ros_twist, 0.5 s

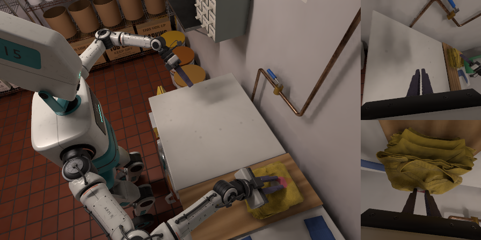R 684 -493 110, 85 -6 -53, 7 100 0, 26. L 590 115 134, 33 -65 -68, -1 -73 69, 6. Base. Camera 333 -638 947, 13 57 -82, 92 -37 -11

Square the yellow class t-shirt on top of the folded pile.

right_twist: {linear: {x: 0.002, y: -0.004, z: 0.034}, angular: {x: 0.00, y: 0.00, z: 0.00}}
right_gripper: {position: 0.062}
left_twist: {linear: {x: 0.000, y: 0.000, z: 0.000}, angular: {x: 0.00, y: 0.00, z: 0.00}}
left_gripper: {position: 0.008}
cmd_vel: {linear: {x: 0.000, y: 0.000}, angular: {z: 0.000}}
